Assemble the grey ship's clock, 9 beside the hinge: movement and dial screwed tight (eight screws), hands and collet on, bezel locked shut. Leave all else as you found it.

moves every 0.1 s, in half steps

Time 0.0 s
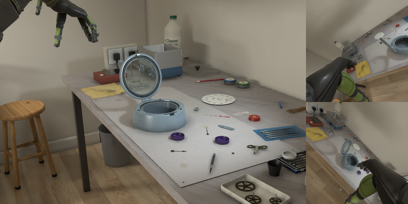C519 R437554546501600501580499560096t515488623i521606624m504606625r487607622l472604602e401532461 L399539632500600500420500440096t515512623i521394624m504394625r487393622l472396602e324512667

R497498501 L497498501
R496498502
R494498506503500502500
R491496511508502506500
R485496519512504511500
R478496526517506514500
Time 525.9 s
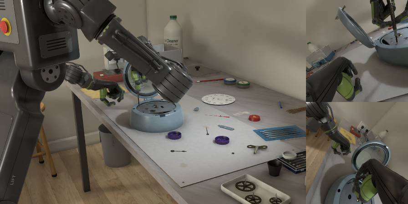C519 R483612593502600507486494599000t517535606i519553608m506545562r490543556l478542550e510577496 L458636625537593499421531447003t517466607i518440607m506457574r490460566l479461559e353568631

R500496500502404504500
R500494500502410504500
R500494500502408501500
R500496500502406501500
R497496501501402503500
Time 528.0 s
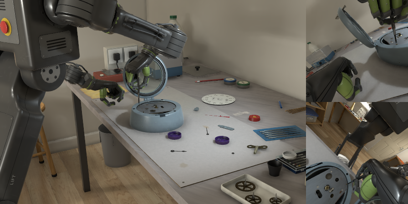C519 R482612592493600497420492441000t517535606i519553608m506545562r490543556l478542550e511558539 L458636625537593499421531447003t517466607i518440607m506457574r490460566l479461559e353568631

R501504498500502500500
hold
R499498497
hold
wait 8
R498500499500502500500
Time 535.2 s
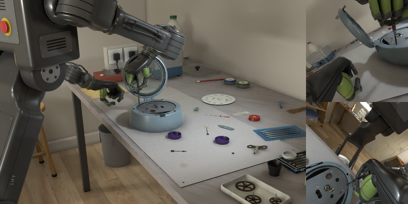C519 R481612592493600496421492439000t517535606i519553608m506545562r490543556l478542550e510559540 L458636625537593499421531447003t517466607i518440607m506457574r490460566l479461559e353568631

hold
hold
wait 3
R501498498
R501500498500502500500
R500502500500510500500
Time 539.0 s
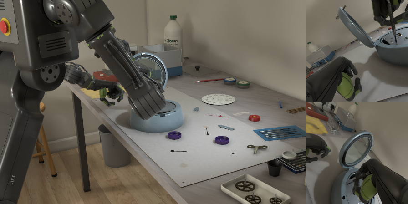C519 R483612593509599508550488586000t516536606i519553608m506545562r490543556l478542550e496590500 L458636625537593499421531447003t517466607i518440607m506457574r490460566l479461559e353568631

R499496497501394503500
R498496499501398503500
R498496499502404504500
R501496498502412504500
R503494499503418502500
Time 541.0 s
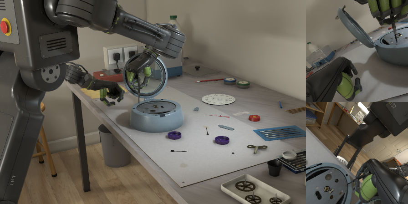C519 R482611592489599494421487440000t517536606i519553608m506545562r490543556l478542550e510558540 L458636625537593499421531447003t517466607i518440607m506457574r490460566l479461559e353568631

hold
hold
hold
hold
R500504500501516498500
R501508503501528498500
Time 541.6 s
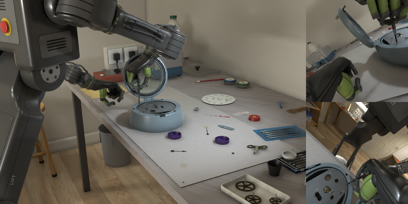C519 R482612593489599495416488447000t517535606i519553608m506545562r490543556l478542550e510558539 L458636625537593499421531447003t517466607i518440607m506457574r490460566l479461559e353568631

R502504501500520500500
hold
hold
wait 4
R498500496
R498502496500502500500
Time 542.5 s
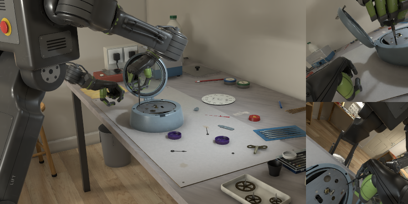C519 R482613593488599495414488451000t517535606i519553608m506545562r490543556l478542550e511559538 L458636625537593499421531447003t517466607i518440607m506457574r490460566l479461559e353568631

R499502497500510500500
R499504497500522500500
R499504497500546500500
R501502498500570500500
R502502497500588500500e533514407
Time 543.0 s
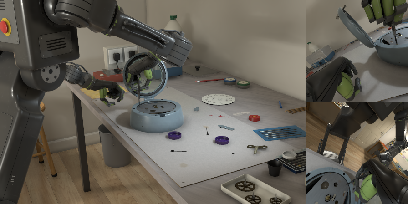C519 R482613593488599499402488482000t517535606i519553608m506545562r490543556l478542550e515562528 L458636625537593499421531447003t517466607i518440607m506457574r490460566l479461559e353568631

R502502497500600500500
R502502497500604500500
R502504497501604498500
R501504498501598498500
R498502496502588501500e489522430
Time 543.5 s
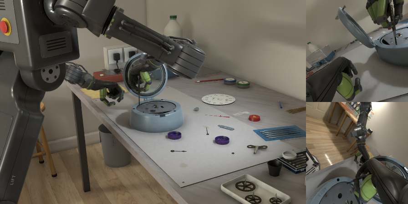C519 R483613593494599509427489568000t517535606i519553608m506545562r490543556l478542550e520564502 L458636624537593499421531447003t517466607i518440607m506457574r490460566l479461559e353568631

R498502496502586501500e465552441
R498502496500588500500
R497502498500588500500e449564476
R498502499501594498500
R499502497501598498500
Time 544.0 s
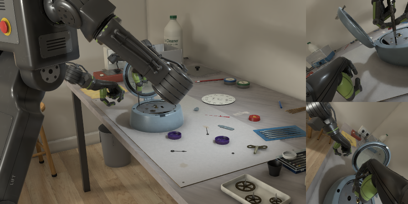C519 R483613593502599512499488599000t517535606i519553608m506545562r490543556l478542550e508579492 L458636624537593499421531447003t517466607i518440607m506457574r490460566l479461559e353568631

R499502497501602498500
R498500499499604497500
R497500498498606499500
R495500497498596499500
R496500495499558497500e446518548
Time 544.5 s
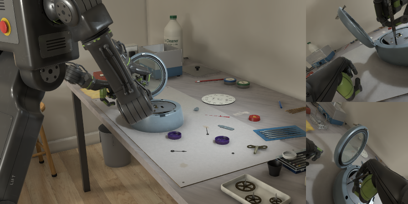C519 R483613593510599506579488560000t517535606i519553608m506545562r490543556l478542550e482597507 L458636625537593499421531447003t517466607i518440607m506457574r490460566l479461559e353568631

R498500496
hold
hold
R500494500497500501500
R499488502496494499500
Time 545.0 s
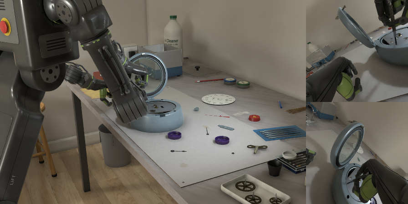C519 R483613592512599504584488553000t517535606i519553608m506545562r490543556l478542550e480597510 L458636625537593499421531447003t517466607i518440607m506457574r490460566l479461559e353568631

R499488502497456498500
R500494500498416499500
R502496497502396501500e603448425
R502496497502392501500
R499496497501394503500
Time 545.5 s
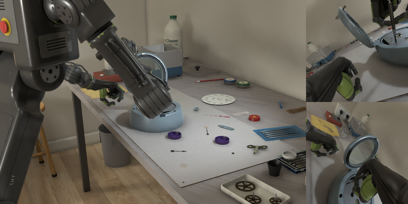C519 R483612593509599509528489595000t517535606i519553608m506545562r490543556l478542550e499587497 L458636625537593499421531447003t517466607i518440607m506457574r490460566l479461559e353568631

R498498499501396503500
R498496499502404504500
R500494500502410504500
R501496498503414502500
R501496498503412502500
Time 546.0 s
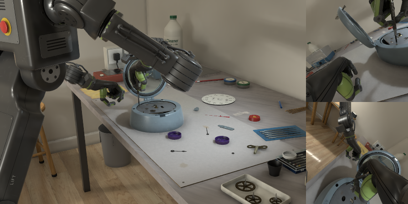C519 R483612593498599511443490582000t517535606i519553608m506545562r490543556l478542550e517569497 L458636625537593499421531447003t517466607i518440607m506457574r490460566l479461559e353568631

R500496500501410503500
R497494501501404503500
R496496499502396501500
R496496499502392501500
R496496499500392500500
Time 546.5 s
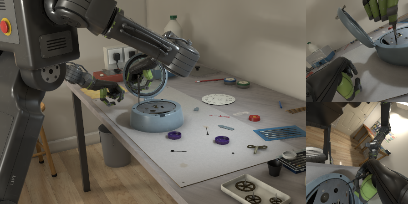C519 R482612593489599506401488505000t517535606i519553608m506545562r490543556l478542550e516565519 L458636625537593499421531447003t517466607i518440607m506457574r490460566l479461559e353568631

R497496498500392500500
R498496496498398499500e462466604
R499496497498436499500
hold
hold
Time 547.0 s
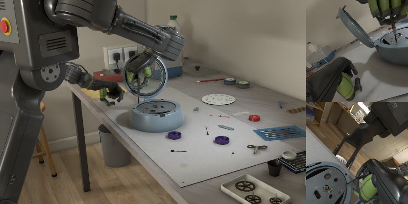C519 R482611593487599496420488441000t517535606i519553608m506545562r490543556l478542550e510559539 L458636625537593499421531447003t517466607i518440607m506457574r490460566l479461559e353568631

hold
hold
hold
hold
hold
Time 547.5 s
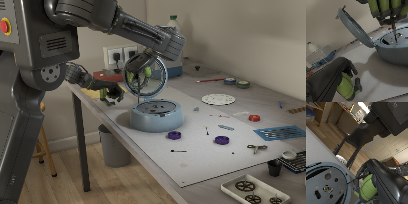C519 R482612593488599496420488441000t517535606i519553608m506545562r490543556l478542550e510559539 L458636625537593499421531447003t517466607i518440607m506457574r490460566l479461559e353568631

hold
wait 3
R501502498500498500500
R504506498
R502504497501498498500
R499500497
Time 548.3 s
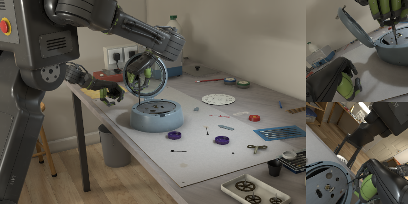C519 R482613592488599496421488440000t517535606i519553608m506545562r490543556l478542550e509560539 L458636625537593499421531447003t517466607i518440607m506457574r490460566l479461559e353568631

hold
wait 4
R499500497
R499502497500502500500
R498502499500508500500
R501502498500520500500
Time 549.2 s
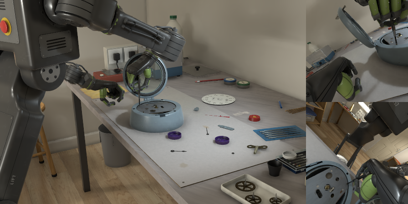C519 R482613593488599497420489442000t517535606i519553608m506545562r490543556l478542550e509560539 L458636625537593499421531447003t517466607i518440607m506457574r490460566l479461559e353568631

R501504498500542500500
R499504497500562500500e527514441
R501504496500578500500
R501504496502588501500
R502504497502592501500
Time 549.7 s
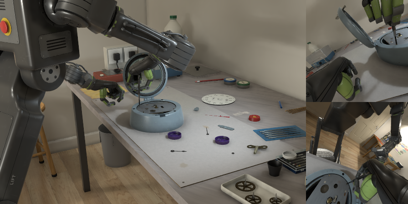C519 R482613593489599504401489496000t517535606i519553608m506545562r490543556l478542550e516564522 L458636625537593499421531447003t517466607i518440607m506457574r490460566l479461559e353568631

R499504497500592500500
R499504497500592500500e515504409
R499506497500592500500
R499506497500592500500e498510427
R496504495500588500500e475542437
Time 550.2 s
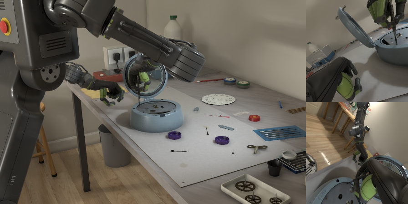C519 R483613593496599511432489572000t517535606i519553608m506545562r490543556l478542550e519566500 L458636625537593499421531447003t517466607i518440607m506457574r490460566l479461559e353568631

R496504495500588500500e452566449
R499504497501586498500
R500504500503560499500
hold
R501504498500506500500
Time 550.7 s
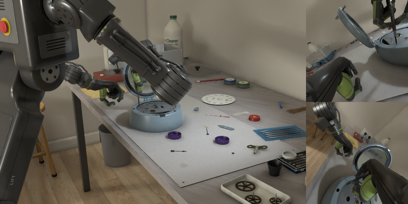C519 R483613593502599513484488598000t517535606i519553608m506545562r490543556l478542550e510578492 L458636625537593499421531447003t517466607i518440607m506457574r490460566l479461559e353568631

hold
hold
R497498498498500499500
R497492498497500498500
R498490499498496499500
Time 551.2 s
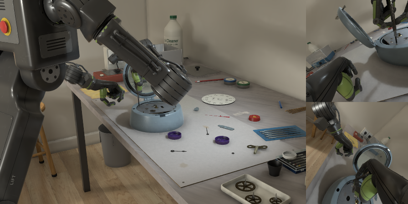C519 R483613593503599511484489598000t517535606i519553608m506545562r490543556l478542550e510578493 L458636625537593499421531447003t517466607i518440607m506457574r490460566l479461559e353568631

R500492500500492500500
R500494500500494500500
hold
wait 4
R498498499
hold
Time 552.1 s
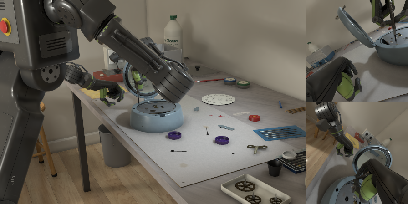C519 R483612593502599511480490598000t517535606i519553608m506545562r490543556l478542550e511577493 L458636625537593499421531447003t517466607i518440607m506457574r490460566l479461559e353568631

hold
hold
R498498499
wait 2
R499502497500482500500
R499504497500468500500
R503502499501478498500
hold
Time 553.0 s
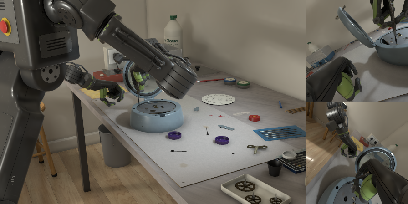C519 R483613593501599511466490594000t517535606i519553608m506545562r490543556l478542550e513574494 L458636625537593499421531447003t517466607i518440607m506457574r490460566l479461559e353568631

hold
hold
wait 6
R497498498
hold
hold
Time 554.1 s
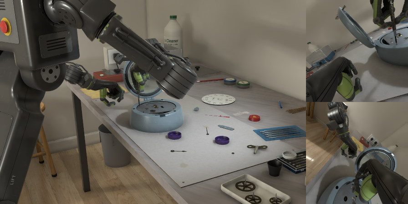C519 R483613593501599511466490594000t517535606i519553608m506545562r490543556l478542550e513574494 L458636625537593499421531447003t517466607i518440607m506457574r490460566l479461559e353568631

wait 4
R498498499
R498500499
R498502499
R498504499
hold
hold
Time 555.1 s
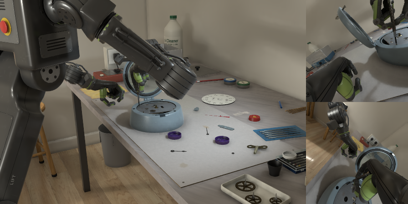C519 R483613594501599512466490593000t517535606i519553608m506545562r490543556l478542550e513574494 L458636625537593499421531447003t517466607i518440607m506457574r490460566l479461559e353568631

R499502497500528500500t502515492i503486491
R499502497500558500500t503519488i504482487
R497502498500570500500
R498502499500572500500t503520488i504481486
R499500497498572499500
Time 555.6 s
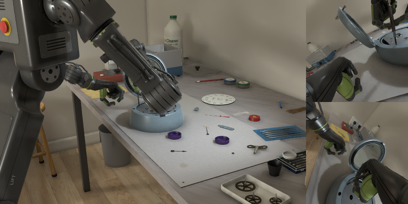C519 R483613593507599510519489598000t517536606i519553608m506545562r490543556l478542550e503584494 L458636625537593499421531447003t517466607i518440607m506457574r490460566l479461559e353568631

R499500497498568499500
R499500497500544500500
hold
hold
R499502497498532499500
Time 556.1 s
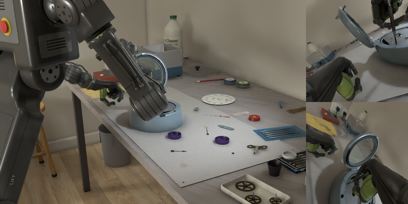C519 R484613593509599507545489588000t517536606i519553609m506545562r490543556l478542550e494591498 L458636625537593499421531447003t517466607i518440607m506457574r490460566l479461559e353568631

R498502499498562499500
R497500498500572500500
R497500498498568499500
R498500496498544499500
hold
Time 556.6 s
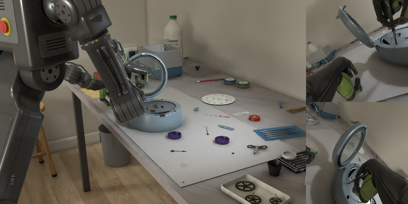C519 R483613593511599502583490554000t517536606i519553609m506545562r490543556l478542550e478597510 L458636625537593499421531447003t517466607i518440607m506457574r490460566l479461559e353568631

hold
R499494497
R498488499502494501500
R500488500502456501500t504518489i504482487e547486469
R501492498500414500500t504517489i504483487e588468436
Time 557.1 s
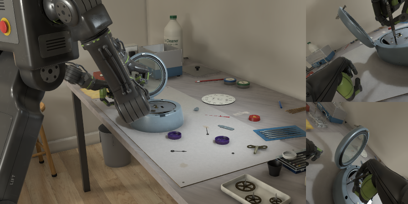C519 R483612593511599504569490571000t517536606i519553609m506545562r490543556l478542550e482596508 L458636625537593499421531447003t517466607i518440607m506457574r490460566l479461559e353568631

R501494498500394500500t504518489e605450426
R501496498502392501500t504520487i505481485
R499498497502392504500
R499498497501396503500
R500496500502402501500
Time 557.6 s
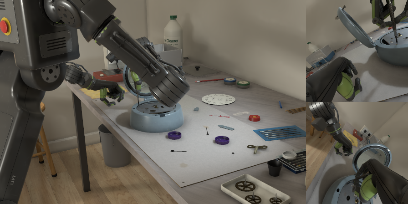C519 R483612593503599510478491597000t517536606i519553609m506545562r490543556l478542550e508579494 L458636625537593499421531447003t517466607i518440607m506457574r490460566l479461559e353568631

R500494500502406504500
R501494498502408504500
R502496501503408502500e518474553
R499496502502404501500
R497494501501398503500
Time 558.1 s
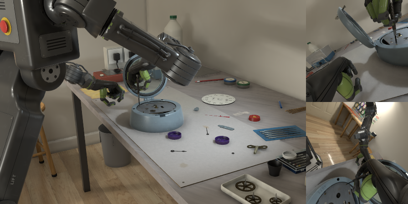C519 R482612593494599508411490545000t517536606i519553609m506545562r490543556l478542550e517568505 L458636625537593499421531447003t517466607i518440607m506457574r490460566l479461559e353568631

R497496498501392503500
R497498498502392501500
R498496499500390500500
R499496497498390499500
R499496497498404499500e470456595
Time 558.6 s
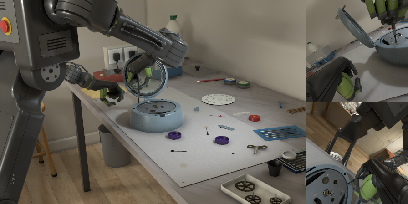C519 R482612593488599498415489449000t517536606i519553609m506545562r490543556l478542550e511563534 L458636625537593499421531447003t517466607i518440607m506457574r490460566l479461559e353568631

R499496497499446497500
R502498497501484498500
R501500496500498500500
hold
hold
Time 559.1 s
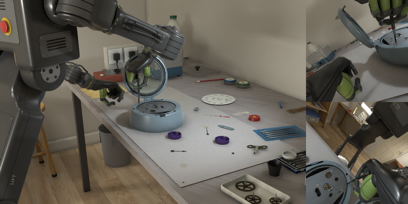C519 R482611593489599496424489437000t517536606i519553609m506545562r490543556l478542550e509559540 L458636625537593499421531447003t517466607i518440607m506457574r490460566l479461559e353568631

hold
hold
hold
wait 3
R501498496
hold
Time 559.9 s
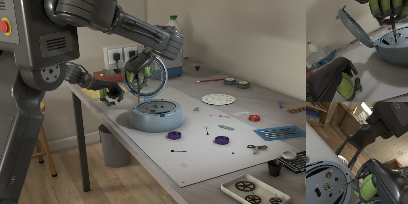C519 R482611592489599496423489437000t517536606i519553609m506545562r490543556l478542550e509559540 L458636625537593499421531447003t517466607i518440607m506457574r490460566l479461559e353568631

hold
hold
R501502496500482500500e498480518
R502504497500468500500e496464531
R501502498501476498500
hold
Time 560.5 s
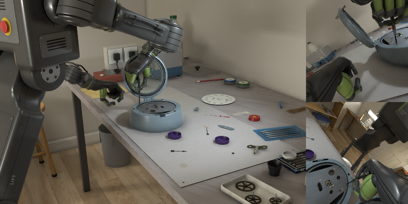C519 R482612592490599495434489426000t517536606i519553609m506545562r490543556l478542550e509554544 L458636625537593499421531447003t517466607i518440607m506457574r490460566l479461559e353568631

hold
hold
hold
R501498498
hold
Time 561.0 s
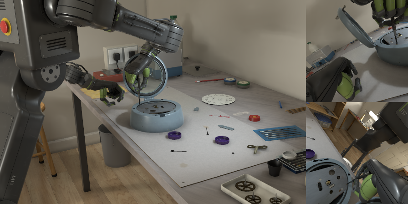C519 R482613592490599495434490425000t517536606i519553609m506545562r490543556l478542550e509554544 L458636625537593499421531447003t517466607i518440607m506457574r490460566l479461559e353568631

hold
hold
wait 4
R497498498e500492507
Re501490506
hold
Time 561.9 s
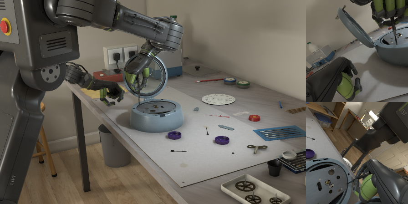C519 R482613592490599495434490425000t517536606i519553609m506545562r490543556l478542550e509553545 L458636625537593499421531447003t517466607i518440607m506457574r490460566l479461559e353568631

hold
hold
hold
hold
hold
R501498498
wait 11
Rt503519488i505481484
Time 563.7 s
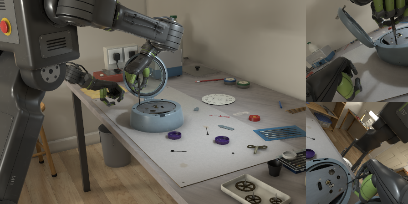C519 R482613592490599495434490425000t517536606i519553609m506545562r490543556l478542550e509553545 L458636625537593499421531447003t517466607i518440607m506457574r490460566l479461559e353568631

hold
hold
R499500497
R499502497
R499504497
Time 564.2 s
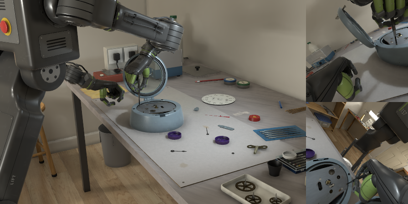C519 R482613592490599495434490425000t517536606i519553609m506545562r490543556l478542550e509553545 L458636625537593499421531447003t517466607i518440607m506457574r490460566l479461559e353568631

R499506497
hold
hold
R499506497500526500500
R499506497500552500500
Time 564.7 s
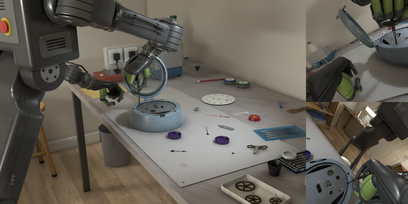C519 R482613593490599496425490435000t517536606i519553609m506545562r490543556l478542550e510554543 L458636625537593499421531447003t517466607i518440607m506457574r490460566l479461559e353568631

R501506498500562500500
R501506498500562500500
R499506497500562500500e528512440
R499506497502558501500
R499506497502538501500
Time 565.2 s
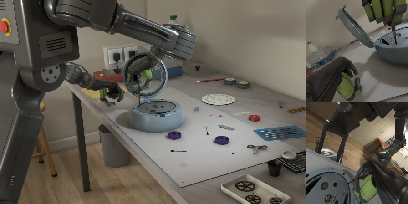C519 R482613593489599503402490482000t517536606i519553608m506545562r490543556l478542550e517557528 L458636625537593499421531447003t517466607i518440607m506457574r490460566l479461559e353568631

hold
hold
R499506497499518502500
R499506497500534500500
R501506496500540500500
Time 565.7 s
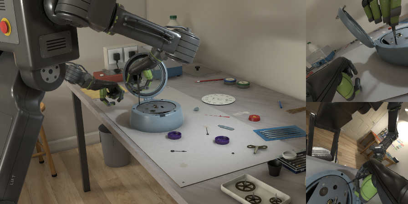C519 R482613594490599505401490501000t517536606i519553608m506545562r490543556l478542550e519558523 L458636625537593499421531447003t517466607i518440607m506457574r490460566l479461559e353568631

R501506496500538500500
R499506497500524500500
hold
hold
hold
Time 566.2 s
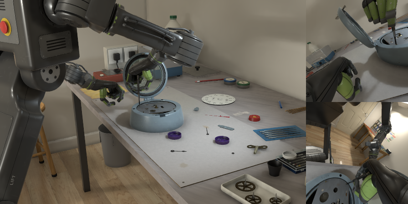C519 R482613594490599507402490515000t517536606i519553608m506545562r490543556l478542550e520559518 L458636625537593499421531447003t517466607i518440607m506457574r490460566l479461559e353568631

hold
R501502496500464500500e491492539
R499498494500426500500
R497496498500412500500
R497496498498410499500
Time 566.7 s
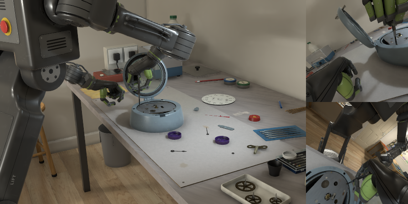C519 R482613593489599501407490465000t517536606i519553609m506545562r490543556l478542550e517557530 L458636625537593499421531447003t517466607i518440607m506457574r490460566l479461559e353568631

R498496496498410499500
R499496494500416500500e459478576
R499496497500448500500
R499498497500482500500
hold
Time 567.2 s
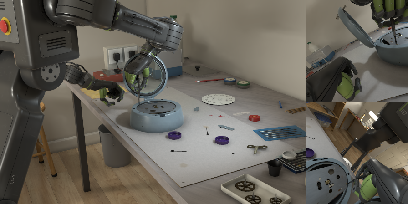C519 R482613592489599495434489425000t517536606i519553609m506545562r490543556l478542550e509553544 L458636625537593499421531447003t517466607i518440607m506457574r490460566l479461559e353568631

R501500496
R499500497
hold
hold
R498498496
hold
